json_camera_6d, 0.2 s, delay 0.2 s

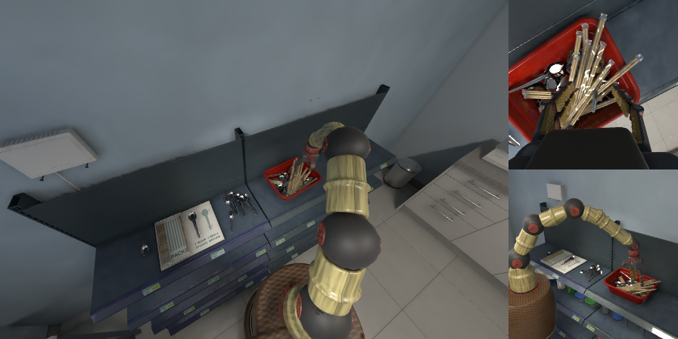R 316 -1 1086, 3 52 85, 100 -5 -1, 81. Base. Camera 957, 0 -66 -75
{"arm": {"position": [0.316, -0.001, 1.086], "rotation": [-0.033, -0.853, 0.520, 0.999, -0.046, -0.012], "gripper": 0.081}, "base": [0.000, 0.000, 0.000]}

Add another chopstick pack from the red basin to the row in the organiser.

{"arm": {"position": [0.344, 0.005, 1.093], "rotation": [0.407, -0.864, 0.296, 0.903, 0.331, -0.276], "gripper": 0.023}, "base": [0.000, 0.000, 0.000]}
